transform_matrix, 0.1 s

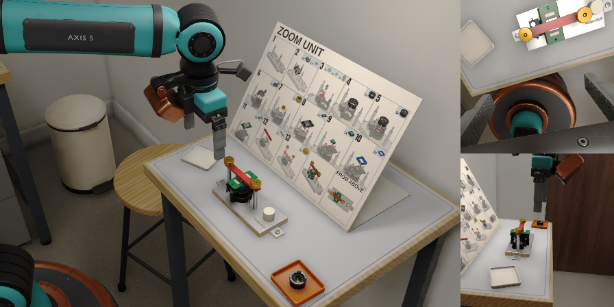R 461 -254 171, 0 0 -100, -21 -98 0, 110. Camera -96 -921 814, 54 57 -62, 72 -69 -1
matrix: 0.978 -0.209 0.002 0.461 -0.209 -0.978 -0.005 -0.254 0.003 0.004 -1.000 0.171; gripper: 0.110

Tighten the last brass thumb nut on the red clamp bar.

done
